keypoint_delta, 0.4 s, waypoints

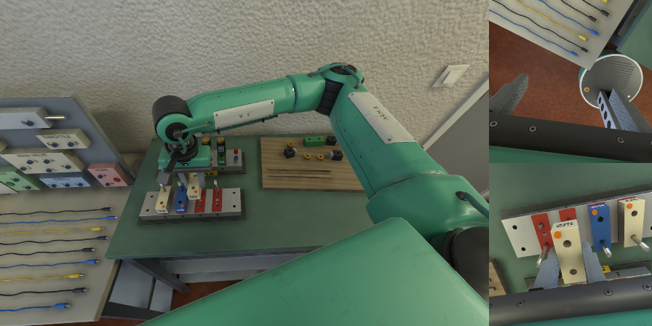R -135 426 299, 0 100 0, -100 0 -5, 29. L -532 269 77, 0 100 0, 94 0 34, 110. Base. Head -20 49. Camera 559, 0 75 66, 100 0 0

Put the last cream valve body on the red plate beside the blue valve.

R500516500489501499509501500 L500500500501500500501500500 B500500500
